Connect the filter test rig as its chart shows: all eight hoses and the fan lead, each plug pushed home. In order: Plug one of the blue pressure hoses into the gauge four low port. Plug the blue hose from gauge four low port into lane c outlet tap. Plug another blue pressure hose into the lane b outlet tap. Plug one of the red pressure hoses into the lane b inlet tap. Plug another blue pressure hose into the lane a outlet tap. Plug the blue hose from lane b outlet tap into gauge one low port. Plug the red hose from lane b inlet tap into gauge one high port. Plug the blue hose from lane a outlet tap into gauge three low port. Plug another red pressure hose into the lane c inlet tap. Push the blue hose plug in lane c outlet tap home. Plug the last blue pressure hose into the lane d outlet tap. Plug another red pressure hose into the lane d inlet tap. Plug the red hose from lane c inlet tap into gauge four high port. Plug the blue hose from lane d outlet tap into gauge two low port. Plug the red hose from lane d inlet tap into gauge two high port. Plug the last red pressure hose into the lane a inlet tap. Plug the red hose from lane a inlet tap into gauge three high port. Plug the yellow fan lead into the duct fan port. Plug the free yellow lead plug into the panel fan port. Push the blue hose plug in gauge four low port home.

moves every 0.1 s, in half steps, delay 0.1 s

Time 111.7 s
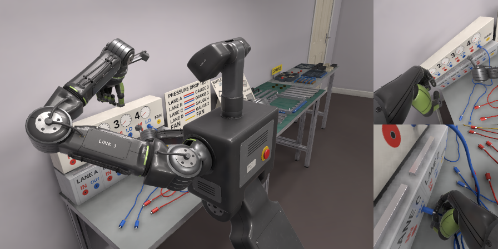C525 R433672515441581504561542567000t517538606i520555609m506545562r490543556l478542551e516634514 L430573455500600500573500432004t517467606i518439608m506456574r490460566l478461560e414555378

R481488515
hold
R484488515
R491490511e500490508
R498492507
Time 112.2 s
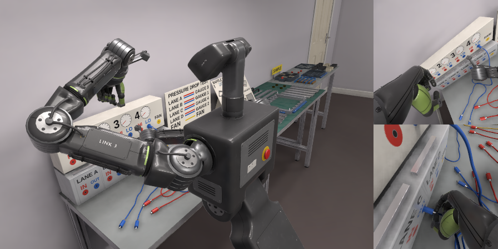C525 R432672515441581504561542567000t517539605i520555608m506545562r490543556l478542551e516634515 L431572454500600500573500432004t517467606i518439608m506456574r490460566l478461560e414555378

R503492503
R507494499
hold
hold
hold
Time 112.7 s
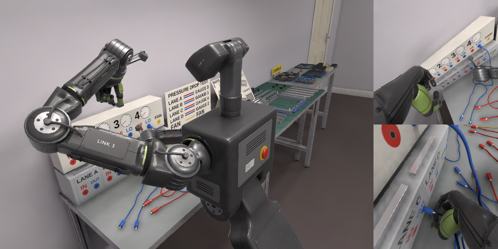C525 R433672515440580504561542567000t517539606i520555609m506545562r490543556l478542551e517635516 L430573455501600500573499432004t517467606i518439608m506456574r490460566l478461560e414555377

hold
hold
hold
R503498500
hold
hold
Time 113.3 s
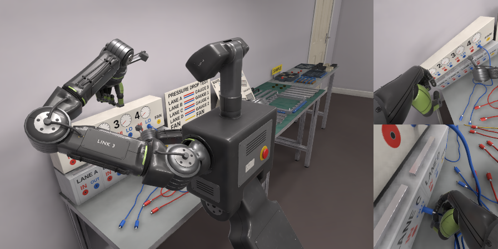C525 R433672515440580504561542568000t517539606i521555609m506545562r490543556l478542551e517634516 L430573455500600500573500432004t517467606i518439608m506456574r490460566l478461560e414555377

hold
R503498500
hold
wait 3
Rt501506496i500491494m500499503r500499502l500499501
Rt501497500i499501497m500499506r500499504l500499503
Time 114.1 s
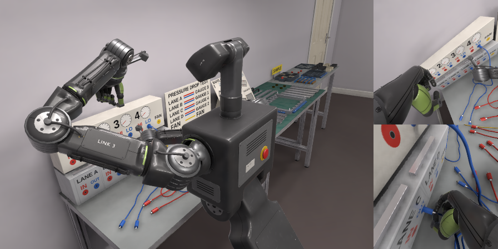C525 R433672515440580504561542568000t517539606i520555609m506545562r490543556l478542551e517635515 L430573455500600500573500432004t517467606i518439608m506456574r490460566l478461560e414555377

Rt501492501i499508499m500497509r500498509l500499505
Rt500491502i498510500m500499508r500499505l501499505
Ri498509501m500500506l501499502
Rt500497500i499503500r500500502l500500502
Rt500500499l500500502
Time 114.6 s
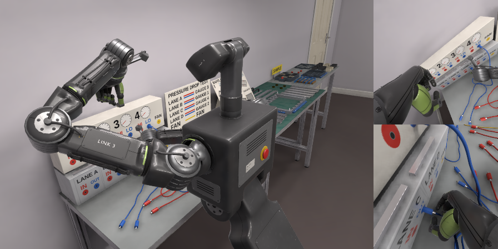C525 R433672515440580504561542568009t518529607i518565608m506543573r490541563l478540556e517635515 L430573455500600500573500432004t517467606i518439608m506456574r490460566l478461560e414555377

R506492500
R514470498501494499500r500500502l501500502
R523446495504486499500
R524424491507472499500
R522414485511458497500l500499501e513460537
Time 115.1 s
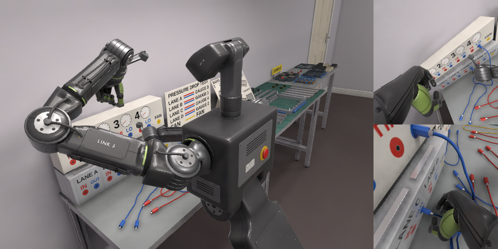C525 R436664514440580502556540573009t518530606i518565608m506543574r490541566l479540559e519632520 L430573455500600500573500432004t517467606i518439608m506456574r490460566l478461560e414555377

R519414485516450496500e516454540
R519422488517446498500t500501500e522456540
R521430494517444500500t500504499i500496499m500500499r500500499l500500499e536458543
R527436502517442503500t500502500i500498500m500501500r500499500l501500500
R532442514517442506500t500504498i500496498m500500499r500500499l501500499
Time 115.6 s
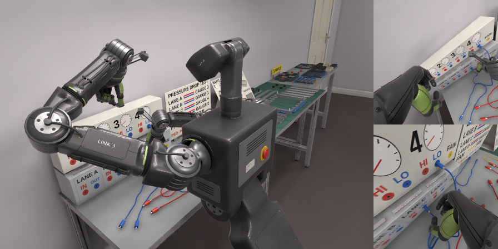C525 R441643511445582485514526596006t518532606i518563607m506543574r490541566l478539559e527620531 L430573455500600500573500432004t517467606i518439608m506456574r490460566l478461560e414555377

R540452522517442506500t500500501i500500501m500500501r500500501l501500500
R551460534515442507500t500503499i501496499m500500499r500500499l500500499
R561470544512448510500t500499501i500501501m500500501r500500501l500500501
R572482559510460510500t500503498i500496498m500500499r500500499l500500499e641474521
R580494567507472507500t500499501i500501501m500500501r500500501l500500501e638470507
